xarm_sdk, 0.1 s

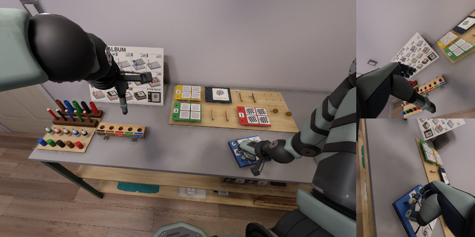R 357 -344 848, -8 -11 -99, 96 25 -10, 6, tips 14 25 90, 15 50 91, 5 36 55, -9 32 49. L 476 60 1153, 0 0 -100, -100 0 0, 81, tips 13 10 103, 18 -89 104, 3 -89 105, -11 -90 102. Base. Camera 129 -17 1457, 62 -13 -77, -21 -98 0
right.set_servo_cartesian([357.1, -344.3, 848.1, -174.0, 4.7, 105.1])
right.set_gripper_position(60)
right.move_thumb(14.1, 25.1, 90.5)
right.move_index(15.1, 50.3, 91.0)
right.move_middle(5.3, 36.3, 55.1)
right.move_ring(-8.6, 32.1, 48.9)
left.set_servo_cartesian([475.9, 60.0, 1152.5, 179.9, 0.1, -90.0])
left.set_gripper_position(850)
left.move_thumb(12.6, 10.3, 103.3)
left.move_index(17.8, -89.0, 104.3)
left.move_middle(3.4, -89.5, 105.3)
left.move_ring(-10.6, -90.1, 102.1)
base.move(0.0, 0.0, 0.0)

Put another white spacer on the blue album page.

right.set_servo_cartesian([357.3, -344.0, 848.2, -174.0, 4.7, 105.0])
right.set_gripper_position(24)
right.move_thumb(14.9, 26.5, 89.7)
right.move_index(15.4, 48.0, 89.5)
right.move_middle(5.3, 36.3, 55.7)
right.move_ring(-8.6, 32.0, 48.9)
left.set_servo_cartesian([475.8, 59.9, 1152.6, 179.8, 0.1, -90.0])
base.move(0.0, -0.1, 0.0)
